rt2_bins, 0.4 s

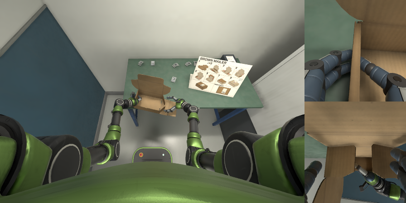R 532 -131 44, 23 82 -52, -97 21 -10, 111, tips 0 -64 146, 12 64 147, -12 64 147. L 617 138 34, 77 -19 -60, -25 -97 -1, 3, tips 0 9 144, 12 -11 146, -12 -10 146. Base. Head 0 62. Camera 98 0 912, 47 0 -88, 0 -100 0

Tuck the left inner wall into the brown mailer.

0 136 119 128 129 136 145 63 128 134 128 128 123 128 128 124 128 118 125 128 128 129 145 255 128 128 128 128 128 128 128 128 128 128 128 128 128 128
